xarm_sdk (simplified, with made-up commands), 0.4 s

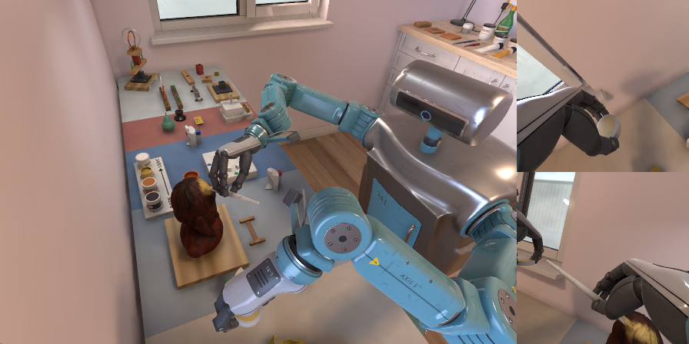R 657 -70 286, 40 56 -72, 88 -1 48, 6, tips 15 34 124, 25 55 126, 7 56 125. L 709 192 287, 1 -11 -99, -99 -12 0, 41, tips 15 -17 124, 23 -73 125, 6 -73 125. Base. Camera 782 387 759, -30 -69 -66, -93 38 2
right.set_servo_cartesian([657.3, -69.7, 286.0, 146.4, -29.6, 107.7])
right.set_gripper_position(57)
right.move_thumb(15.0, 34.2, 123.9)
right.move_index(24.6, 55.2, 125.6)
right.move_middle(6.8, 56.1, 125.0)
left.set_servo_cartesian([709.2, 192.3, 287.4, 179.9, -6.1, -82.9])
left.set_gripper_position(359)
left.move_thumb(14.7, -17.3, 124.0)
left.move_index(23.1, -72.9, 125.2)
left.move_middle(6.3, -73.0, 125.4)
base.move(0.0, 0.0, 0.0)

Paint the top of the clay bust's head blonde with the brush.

right.set_servo_cartesian([658.6, -121.3, 309.5, 143.2, -42.1, 116.5])
right.set_gripper_position(0)
right.move_thumb(16.8, 55.0, 116.0)
right.move_index(21.9, 44.0, 121.3)
right.move_middle(5.9, 47.6, 120.9)
left.set_servo_cartesian([709.2, 192.2, 287.3, 179.9, -6.1, -82.9])
left.set_gripper_position(226)
left.move_thumb(15.4, -32.2, 121.2)
left.move_index(22.7, -64.6, 123.4)
left.move_middle(6.3, -66.9, 124.0)
base.move(0.1, -0.1, 0.0)
